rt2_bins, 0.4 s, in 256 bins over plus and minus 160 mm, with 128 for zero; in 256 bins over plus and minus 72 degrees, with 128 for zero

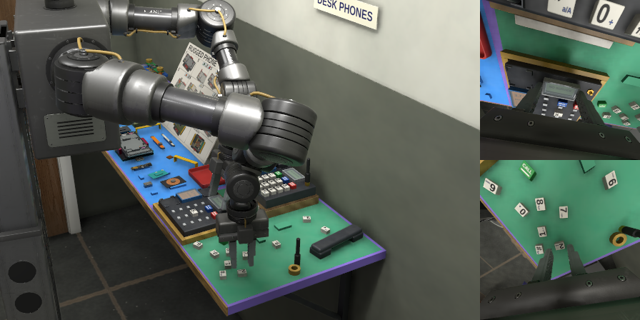R 368 -275 41, 0 0 -100, 99 -10 0, 28. L 388 -5 49, -27 -5 -96, 19 -98 0, 65. Base. Camera 28 -1367 881, 26 85 -45, 96 -30 0

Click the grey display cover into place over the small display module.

0 128 128 128 128 128 128 190 128 128 121 128 128 128 126 128 128 128
